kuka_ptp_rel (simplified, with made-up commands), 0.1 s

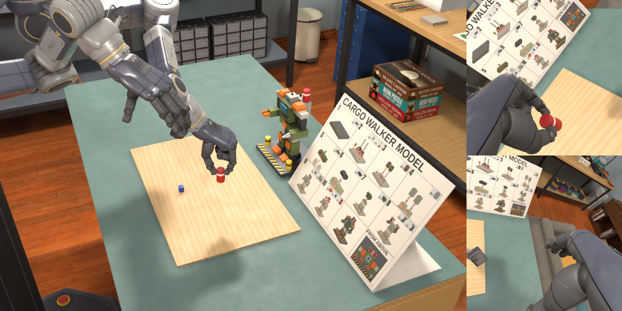R joints -66 83 51 102 -71 -97 -25, 483 -61 411, 0 0 -100, 100 0 0, 96, tips 15 -12 123, 21 106 124, 4 106 125, -13 107 122, -28 104 102. L joints 33 83 -107 94 43 -69 89, 551 136 160, 0 0 -100, -97 -23 0, 7, tips 15 -30 124, 16 -61 125, 7 -45 63, -10 -42 57, -22 -41 51. Torso joints 697. Base. Camera 827 -809 914, -20 78 -59, 97 25 -1

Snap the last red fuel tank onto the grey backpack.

R: PTP_REL {A1 0.16, A2 0.45, A3 -0.30, A4 -0.32, A5 -0.30, A6 -0.24, A7 -0.01}
L: PTP_REL {A1 3.04, A2 1.78, A3 1.03, A4 -0.86, A5 2.85, A6 2.03, A7 -4.36}
L: GRIP(0.0)
L: SET_ring({ring_x 0.4, ring_y -1.7, ring_z -0.8})
L: SET_little({little_x -0.3, little_y -1.0, little_z 0.2})
SET_torso({t1 -3.1})
